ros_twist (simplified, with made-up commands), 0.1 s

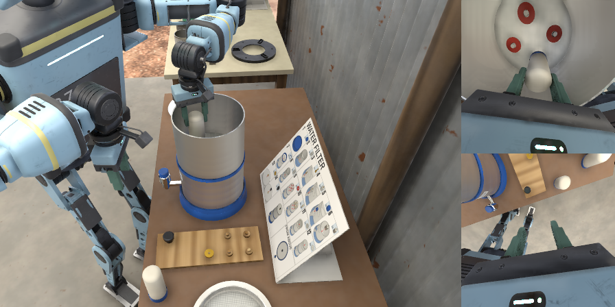R 337 -139 358, -1 1 -100, 49 -87 -1, 50. L 322 176 304, 0 1 -100, -61 -79 -1, 47. Base. Camera 846 -478 962, -38 61 -69, 86 52 -1

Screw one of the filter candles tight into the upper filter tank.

right_twist: {linear: {x: 0.000, y: 0.000, z: 0.000}, angular: {x: 0.00, y: 0.00, z: 0.00}}
right_gripper: {position: 0.050}
left_twist: {linear: {x: 0.000, y: 0.000, z: 0.005}, angular: {x: 0.00, y: 0.00, z: 0.04}}
left_gripper: {position: 0.037}
cmd_vel: {linear: {x: 0.000, y: 0.000}, angular: {z: 0.00}}
